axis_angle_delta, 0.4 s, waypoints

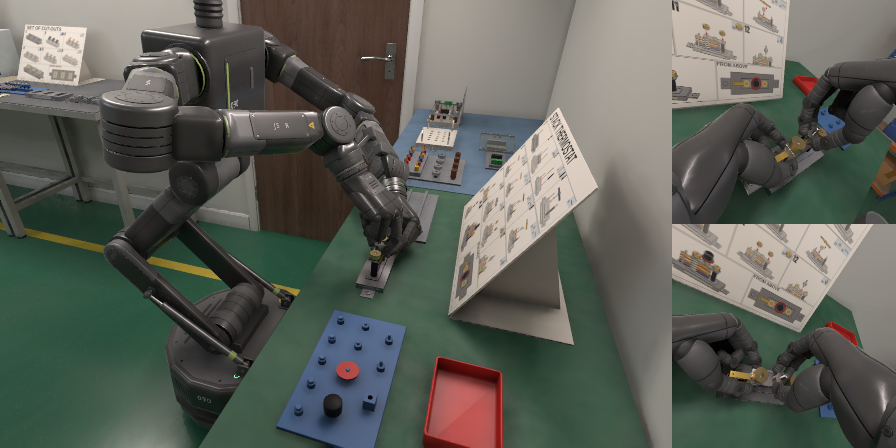R 510 -298 68, 0 0 -100, 94 -33 0, 9, tips 14 34 124, 24 58 125, 6 58 125, -10 41 58, -21 41 52. L 513 -265 34, -31 -82 -47, -93 36 0, 6, tips 16 -32 125, 15 -61 125, 7 -44 66, -10 -42 58, -22 -41 53. Base. Camera 628 -962 491, -25 83 -50, 95 30 1

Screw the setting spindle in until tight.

right position: 0.0 0.1 0.2; rotation: 0.00 0.01 1.00 10.0; gripper: 1.2; thumb: 0.0 -0.2 0.0; index: 0.0 0.2 0.0; middle: 0.0 0.2 0.0; ring: 0.0 0.0 0.0; little: 0.0 0.0 0.1
left position: 0.0 0.0 0.0; rotation: 0.17 0.51 -0.84 0.1; gripper: 0.0; thumb: 0.0 -0.6 -0.1; index: 0.0 0.5 -0.1; middle: 0.0 0.0 0.0; ring: 0.0 0.0 0.0; little: 0.0 0.0 0.0
base: 0.0 0.0 0.0
